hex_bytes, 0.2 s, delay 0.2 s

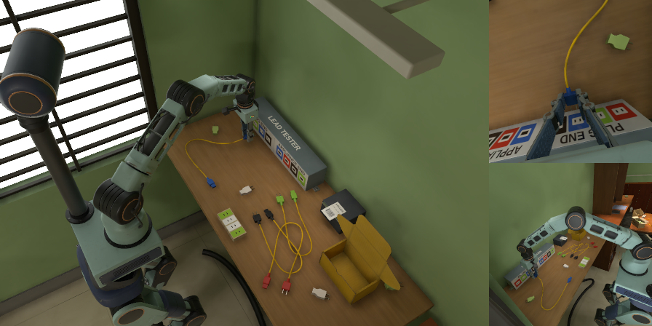R 31 1317 1267, 7 100 5, -51 -1 86, 25. Base. Camera 1378, 1 76 64, 100 -1 0

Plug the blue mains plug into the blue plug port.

800800800800800800FFF800800800
